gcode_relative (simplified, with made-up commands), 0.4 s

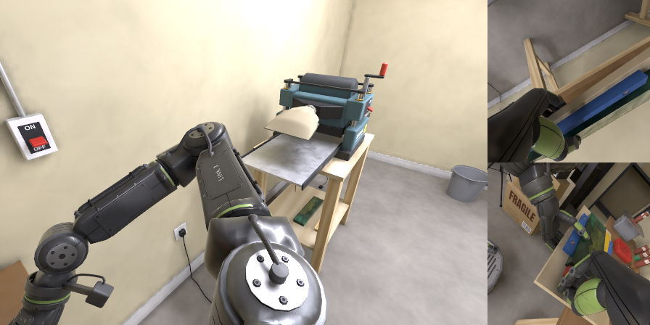R 386 -192 931, 1 0 -100, 27 96 0, 0, tips 14 47 119, 25 45 123, 4 49 125, -10 43 57, -22 41 51. L 418 -54 928, 96 -26 12, -12 2 99, 30, tips 16 -27 124, 22 -72 126, 4 -73 126, -13 -73 122, -28 -70 109. Base. Head -80 30. Camera 40 -89 1435, 15 -85 -50, -98 -17 0

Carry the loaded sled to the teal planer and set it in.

T1 G91 G1 X0.3 Y-0.2 Z-0.2
T1 M100 (thumb) -0.3 -4.7 1.9
T1 M100 (index) 0.8 2.5 1.0
T1 M100 (middle) 0.0 2.5 1.5
T1 M100 (ring) 0.1 -0.2 1.6
T1 M100 (little) 0.1 -0.4 2.2
T2 G91 G1 X0.3 Y-0.3 Z-0.2 A0.0 B0.0 C0.0 S15.3
M100 (base) -77.9 -98.3 6.5
